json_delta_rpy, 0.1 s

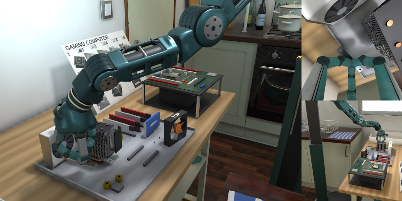R 608 209 80, 2 0 -100, -100 4 -2, 0, tips 0 -8 136, 7 4 137, -6 4 136. Base. Camera 431 759 488, 0 -91 -41, -100 0 0

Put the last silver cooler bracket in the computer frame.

{"arm": {"position": {"x": 0.4, "y": 0.5, "z": 19.7}, "rotation": {"roll": -0.2, "pitch": -2.6, "yaw": -5.1}, "thumb": {"thumb_x": 0.0, "thumb_y": 1.2, "thumb_z": -1.0}, "index": {"index_x": -1.0, "index_y": -1.0, "index_z": -1.0}, "middle": {"middle_x": 1.0, "middle_y": -1.0, "middle_z": -1.0}}}
